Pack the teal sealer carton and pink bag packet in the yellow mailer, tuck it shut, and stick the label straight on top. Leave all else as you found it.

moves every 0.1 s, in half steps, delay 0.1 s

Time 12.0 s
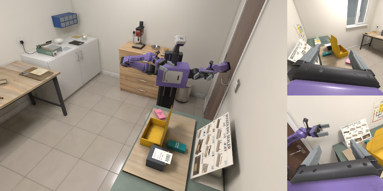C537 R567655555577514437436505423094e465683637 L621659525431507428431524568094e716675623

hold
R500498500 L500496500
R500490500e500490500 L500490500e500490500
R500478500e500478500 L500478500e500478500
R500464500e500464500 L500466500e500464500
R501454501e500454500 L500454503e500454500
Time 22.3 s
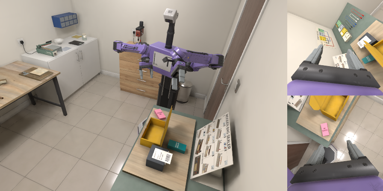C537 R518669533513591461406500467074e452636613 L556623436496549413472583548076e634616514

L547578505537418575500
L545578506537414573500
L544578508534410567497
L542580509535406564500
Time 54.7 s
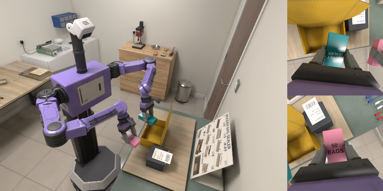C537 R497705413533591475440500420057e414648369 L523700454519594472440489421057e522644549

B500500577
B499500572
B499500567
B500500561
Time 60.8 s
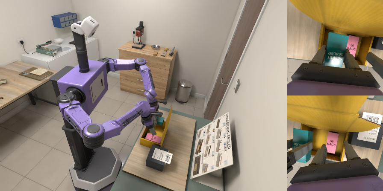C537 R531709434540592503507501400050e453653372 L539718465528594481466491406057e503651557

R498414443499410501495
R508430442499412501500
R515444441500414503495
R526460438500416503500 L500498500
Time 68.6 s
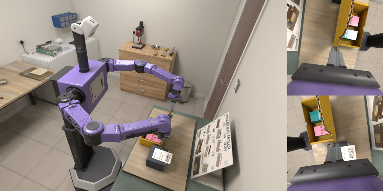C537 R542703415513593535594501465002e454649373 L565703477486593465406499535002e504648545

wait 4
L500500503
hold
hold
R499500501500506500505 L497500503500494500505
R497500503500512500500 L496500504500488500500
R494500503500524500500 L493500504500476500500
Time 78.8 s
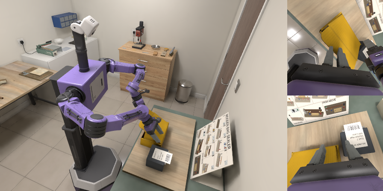C537 R543714425558579478464500407063e458641378 L516704468544588484527470408016e502664560

R578562592511498528503
R554566573508498523500 L500504500497500497500
R533564554505500514500 L500506500496500493500
R514556531503500509500 L499510501493500484500
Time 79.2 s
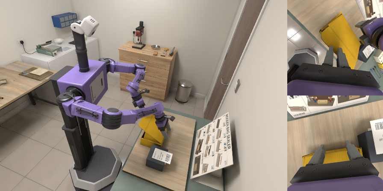C537 R558723440543589484465500406066e472649398 L516704468544588484527470409016e502664560

R501544516 L499512501492500477500
R494530506 L497518500489500469500
L497520500489500463500
R496508501 L497526500485500459500
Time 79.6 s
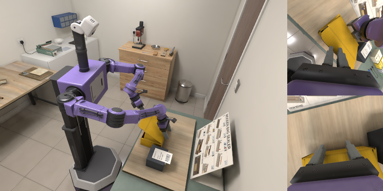C537 R559731444540591485465500406066e474654404 L516706468554582480523463410016e501665562

L500530500485500459500
L504538499485502459500
L510542496486502463500
L518548493489502469500
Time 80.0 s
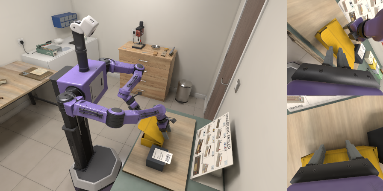C537 R559731444540590485464501407066e474655404 L514710469571566474514452414017e501668563

L524550490490500476500
L536550488493500482500
L544546485496500487500
L545540484500500497500
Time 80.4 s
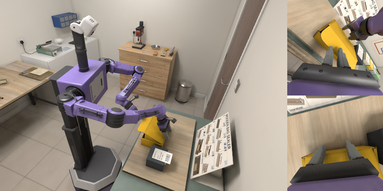C537 R560730443541590485464501407066e474654404 L516717468579553471506446416017e500672562

L540530486503500509500
R493510504 L533524488508500523500
L526520492512500536500
L518518496516500545500
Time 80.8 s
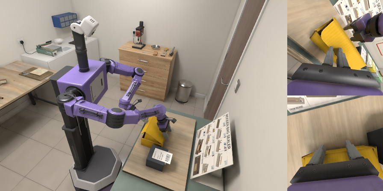C537 R559730444541590485464501407066e474654403 L522723466578555471507447416016e499675561

L511518497519500554500
L506518500520500558500
L500518503522498560500
L497516503519498557500
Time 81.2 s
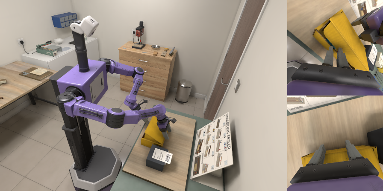C537 R559730444541590485464501407066e474654403 L523726465560577478519459411016e500673560

L497514503518498550500
L499510501512500538500
L501506501510500527500
L499504501504500516500
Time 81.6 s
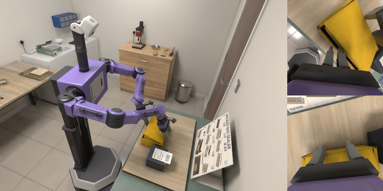C537 R559730444541590485464501407066e474654403 L522728466535593487529476407016e501672557

L497502503
L489502506
L483500508
L477500511500498497500
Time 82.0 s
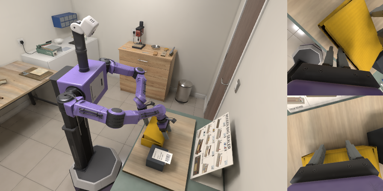C537 R559730444541590486464501407066e474654403 L521729466529595489530480407016e501672556

L476498510499500496500
L479498507499500496500
L484496504499500496500
hold
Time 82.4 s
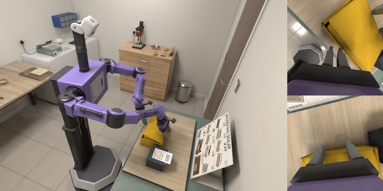C537 R559731444540591486465501406066e474654403 L517729468531594488530479407016e501672558

L496500501
L499500501
hold
hold
R499494496 L500488500503508497500
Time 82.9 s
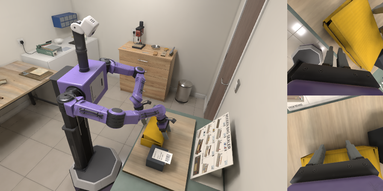C537 R559731444540591486465501406066e474654404 L516728468532594488530478407016e501671558

R502482490497498500497 L500474500504516493500
R506462475496492496500 L501450499510530487500
R509446458493484493496 L507434496516544482500
R512436435489470486500 L521426488522558476500e513440493
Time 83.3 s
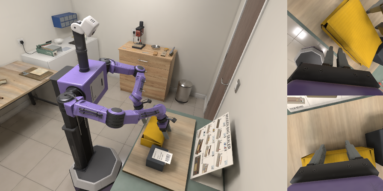C537 R559728442541590485467499406059e473653402 L516724468535593488520480404016e501669559

R511436417483456480495 L537430478524566473500e510446487
R508444405478442471500e441474393 L553452468523566475500e509456483
R500452402475432466495 L564476463520558478500e506472480
R488464408475428460500 L560506467516544482500
